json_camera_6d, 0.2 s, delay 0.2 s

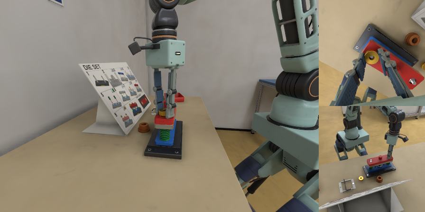R 16 8 423, 2 95 30, -65 -22 73, 32. Base. Camera 272, -1 -95 -30
{"arm": {"position": [0.016, 0.008, 0.423], "rotation": [-0.761, 0.208, -0.615, -0.649, -0.221, 0.728], "gripper": 0.032}, "base": [0.000, 0.000, 0.000]}

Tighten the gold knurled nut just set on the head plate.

{"arm": {"position": [0.016, 0.008, 0.423], "rotation": [-0.983, -0.042, 0.179, 0.183, -0.299, 0.937], "gripper": 0.000}, "base": [0.000, 0.000, 0.000]}
